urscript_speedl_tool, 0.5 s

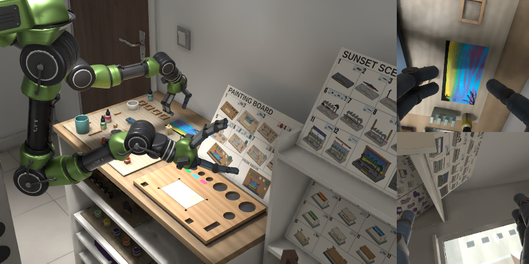R 88 755 1193, 96 -24 -11, -24 -97 3, 126, tips 0 -75 146, 12 74 147, -12 74 147. L -74 1050 1946, -1 100 -3, 72 3 69, 59, tips 0 38 137, 12 -38 138, -12 -38 138. Base. Camera 1952, 1 51 86, 100 -1 0

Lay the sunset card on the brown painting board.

speedl(in_tool([0.000, 0.000, 0.000, 0.00, 0.00, 0.00]), a=5) # right
rq_move(0) # right
set_thumb([0.000, 0.000, 0.000]) # right
set_index([0.000, 0.000, 0.000]) # right
set_middle([0.000, 0.000, 0.000]) # right
speedl(in_tool([-0.001, -0.002, 0.023, -0.04, 0.04, 0.12]), a=5) # left
rq_move(135) # left
set_thumb([0.000, 0.000, 0.000]) # left
set_index([0.000, 0.000, 0.000]) # left
set_middle([0.000, 0.000, 0.000]) # left
set_base([0.000, 0.000, 0.000])
